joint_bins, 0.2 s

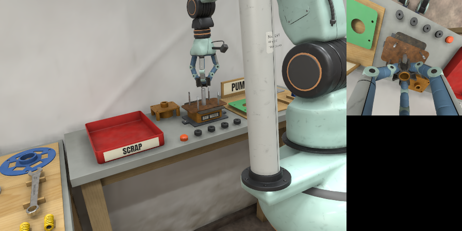R joints -5 12 112 0 50 -77, 416 38 152, -1 0 -100, 14 99 0, 25, tips 0 -17 145, 15 8 146, -23 14 146. Torso joints 280. Base. Camera -411 515 408, 86 -35 -38, -41 -91 -9

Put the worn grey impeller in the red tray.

122 124 125 127 135 139 17 128 127 128 129 129 129 127 129 129 128 128 128 128
